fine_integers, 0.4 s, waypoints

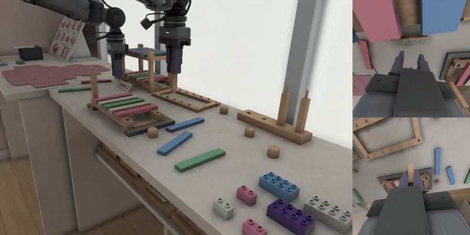R 376 -50 138, 0 0 -100, -2 -100 0, 15. L 342 269 66, 0 0 -100, -26 -97 0, 38. Base. Camera -133 -715 308, 58 73 -36, 79 -61 2
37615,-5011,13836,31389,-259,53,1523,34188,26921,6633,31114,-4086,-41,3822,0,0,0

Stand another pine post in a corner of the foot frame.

29989,7599,13878,31390,-119,52,23,34197,26933,6646,31111,-4085,-35,3822,1,7,1
